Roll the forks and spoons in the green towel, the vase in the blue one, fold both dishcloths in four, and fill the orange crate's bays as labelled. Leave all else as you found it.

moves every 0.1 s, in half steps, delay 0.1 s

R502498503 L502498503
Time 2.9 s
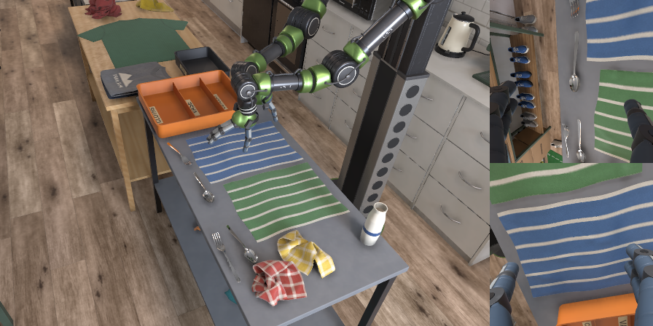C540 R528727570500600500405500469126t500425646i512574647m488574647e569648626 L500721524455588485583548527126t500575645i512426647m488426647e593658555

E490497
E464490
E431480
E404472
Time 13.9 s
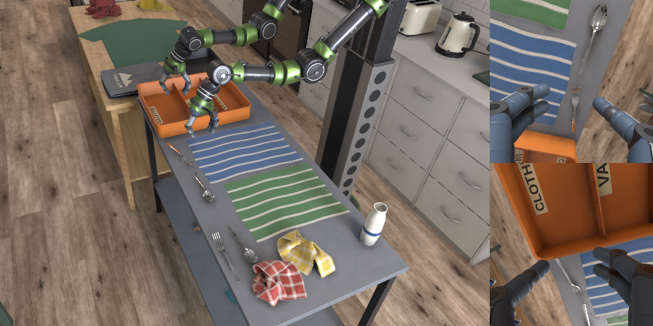C540 R442722612499600500597501526053t500465645i512534646m488534646e532670665 L475722542500600499418500443052t500535645i512466647m488466647e572670579

Re491536496 Le491536496
Re489538495 Le489538495
R502496501e490538493 Le488540497
Re488538492 Le488540497
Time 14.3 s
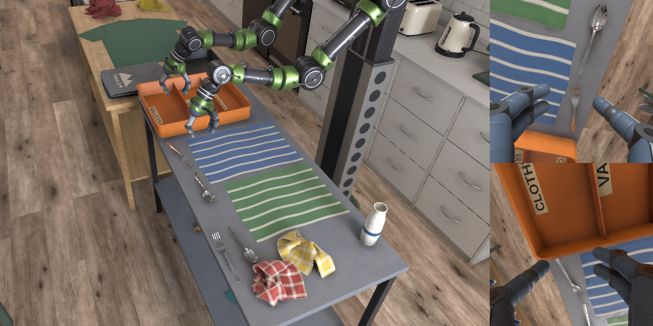C540 R442722612499600500597501526053t500465645i512534646m488534646e532677664 L475722542500600499418499442052t500535645i512466647m488466647e571677579

Re488538492 Le486538496
Re488538492 Le486538496
Re488538492 Le485536495
Re486536491 Le485536495
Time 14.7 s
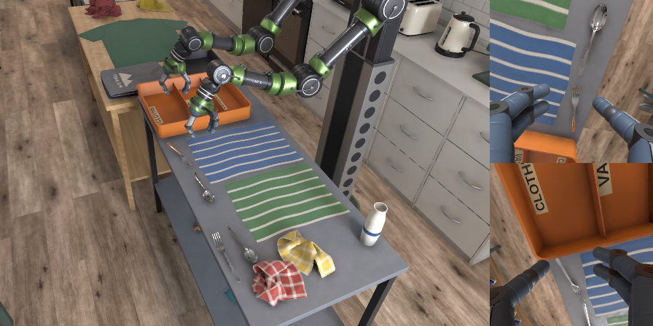C540 R442722612499600500597501526053t500465645i512534646m488534646e531685663 L475722542500600499418500443052t500535645i512466647m488466647e570685579

Re486534491 Le485534495
Re486534491 Le485534495
Re486534491 Le485534495
Re485534491 Le483534494
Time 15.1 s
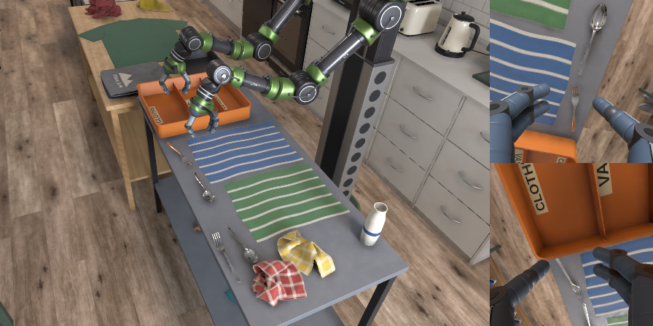C540 R442722612499600500597501526053t500465645i512534646m488534646e529692662 L475722542500600499418500443052t500535645i512466647m488466647e568692578

Re485532491 Le483532494
Re485532491 Le483530494
Re485530491 Le483530494
Re485530491 Le483530494
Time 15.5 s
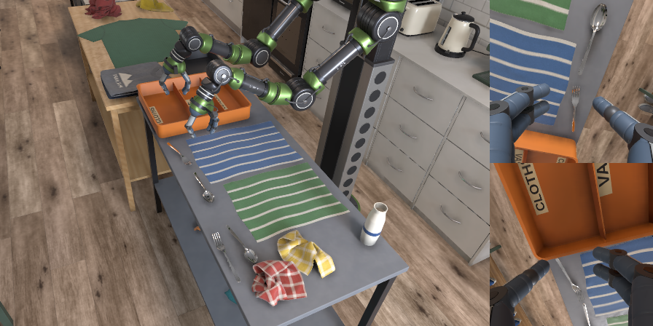C540 R442722612499600500597501526053t500465645i512534646m488534646e527699661 L475722542500600499418500443052t500535645i512466647m488466647e566698577

R502498501e483530490 Le481530493
Re483530490 Le481530493
Re483528490 Le481528493
Re483526490 Le481526493
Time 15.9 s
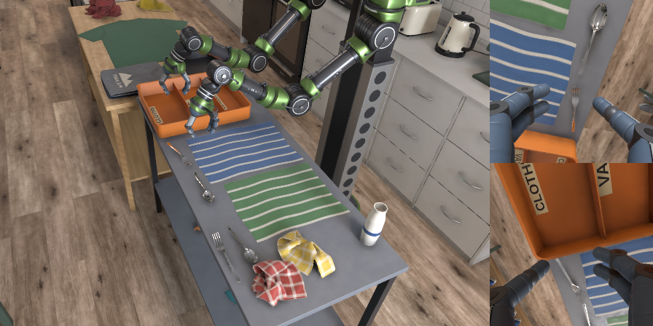C540 R442722612499600500597501526053t500465645i512534646m488534646e525705659 L475722542500600499418500443052t500535645i512466647m488466647e563705576

Re483526490 Le481526493
Re485524491 Le483524494
R504500502e486520491 Le485520495
Re488516492 Le486514496
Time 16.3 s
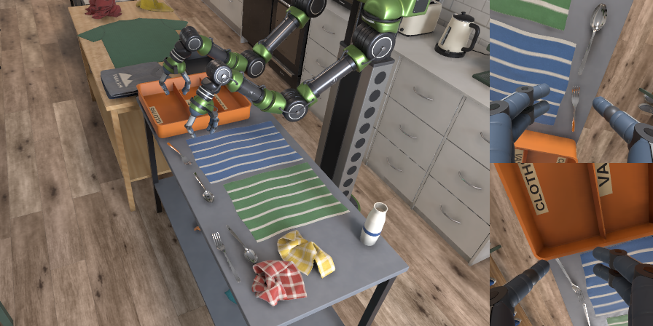C540 R442722612499600500597501526053t500465645i512534646m488534646e522710658 L475722542500600499418500442052t500535645i512466647m488466647e560710575

Re490512493 Le489512495
Re491510496 Le491510496
Re491508496 L502500501e491508496
Le493508497
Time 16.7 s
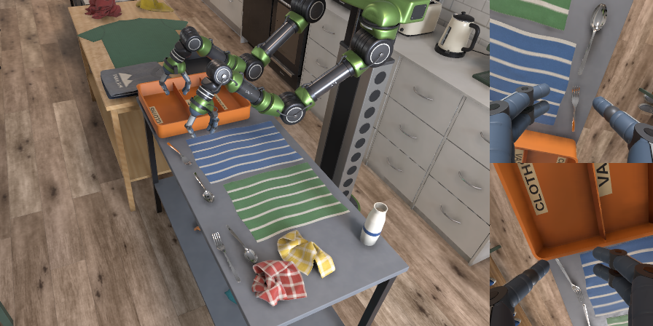C540 R442722612499600500597501526053t500465645i512534646m488534646e521713657 L475721542500600499418500443052t500535645i512466647m488466647e558713575

R502500501
hold
L504500502
hold
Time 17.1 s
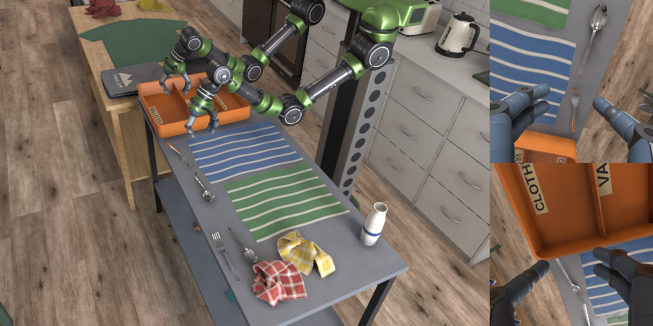C540 R442722612500600500597501526053t500465645i512534646m488534646e520714656 L474721542500600499418500443052t500535645i512466647m488466647e557714575

hold
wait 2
Rt500494502i500506502m500506502
Rt500481503i500519503m500519503
Rt500469502i500531502m500531502
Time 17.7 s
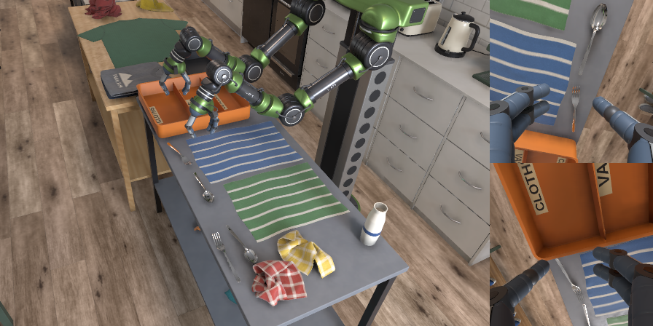C540 R442722612500600500597501526055t500463646i512535647m488535647e520714656 L475722542500600499418500443052t500535645i512466647m488466647e558714575

Rt500469499i500531499m500531499
Ri500523497m500523497
Rt500489497
hold
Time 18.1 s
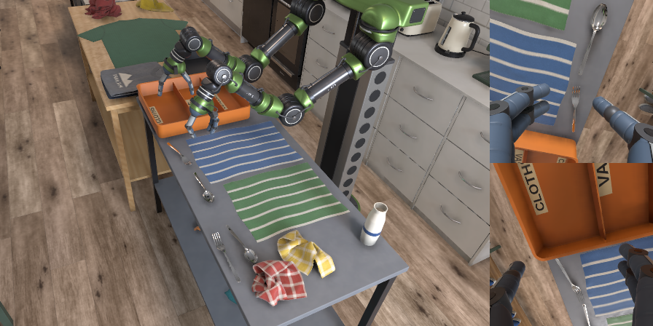C540 R442722612500600500597501526122t500430647i512569648m488569648e520715656 L475722542500600499418500443052t500535645i512466647m488466647e558714575

hold
hold
Lt500506502i500494502m500494502
Lt500519503i500481503m500481503
Lt500531502i500473502m500473502
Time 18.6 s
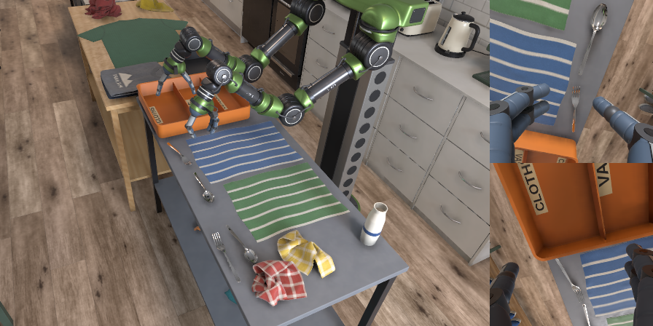C540 R442722612500600500597501526126t500425645i512574647m488574647e520715656 L475722542500600499418500443055t500536646i512465647m488465647e558714575

Lt500531499i500467498m500467498
Lt500522497
Lt500512497
hold
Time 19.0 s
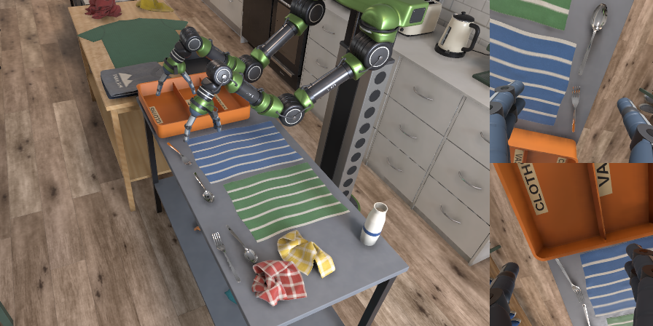C540 R442722612500600500597501526126t500425645i512574647m488574647e520715656 L475722542500600499418500443122t500570647i512431648m488431648e558714575

hold
R505504485500496500500t500505500i500496499m500496499 Lt500496500i500503500m500503500
R506508468500492500500t500512500i500488499m500488499 Lt500488500i500511500m500511500
R508512455500490500500t500512500i500489500m500489500
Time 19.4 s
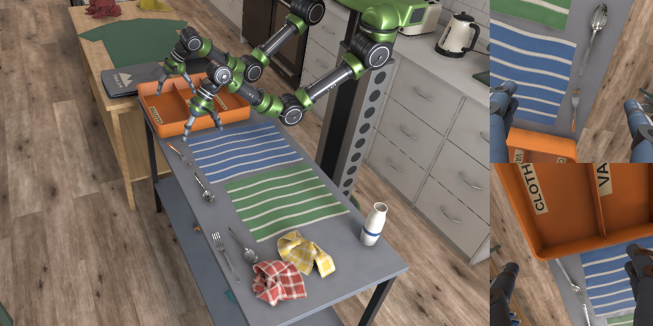C540 R442722612500600500596501527126t500426645i512573647m488573647e520714656 L475722542500600499418500443126t500574646i512427647m488427647e558714575

R510512451500488500500t500511500i500489500m500489500 Lt500490499i500510499m500510499
R510512451500488500500t500511500i500488500m500488500 Lt500490499i500510499m500510499
R509510453500488500500t500512500i500489500m500489500 Lt500489500i500510500m500510500
R509512453500490500500t500511500i500489500m500489500 L502498501t500488500i500511500m500511500
